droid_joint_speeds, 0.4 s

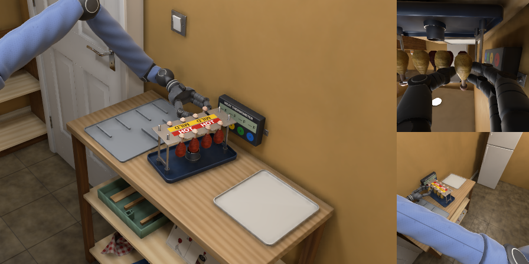R joints -61 140 -32 81 -80 22 153, 281 -1038 127, -88 -46 -15, 46 -89 5, 27, tips 0 -26 176, 15 26 178, -15 21 178. Torso joints 578. Base. Camera -1176 -783 1103, 80 -14 -58, -12 -99 6

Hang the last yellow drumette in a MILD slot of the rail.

[0.03, -0.05, -0.03, 0.01, 0.03, -0.03, 0.00, 0.92, 0.000, 0.000, 0.000, 0.000, 0.000, 0.000, 0.000, 0.000, 0.000, 0.000, 0.000, 0.000, 0.000]
